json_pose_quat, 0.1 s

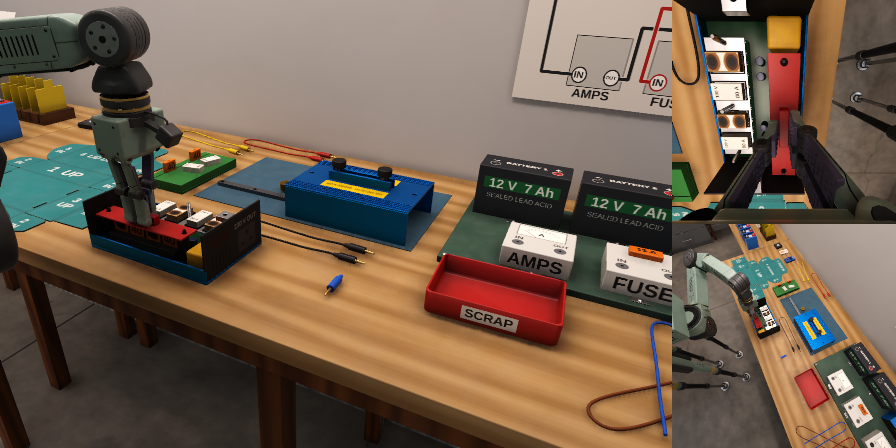R 496 16 877, 0 0 -100, -100 0 0, 11. Base. Camera 9 -541 1209, 80 39 -45, 45 -89 3
{"arm": {"position": [0.496, 0.016, 0.877], "rotation": [0.001, 0.708, -0.706, 0.000], "gripper": 0.011}, "base": [0.000, 0.000, 0.000]}

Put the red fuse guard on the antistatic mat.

{"arm": {"position": [0.496, 0.016, 0.883], "gripper": 0.000}}
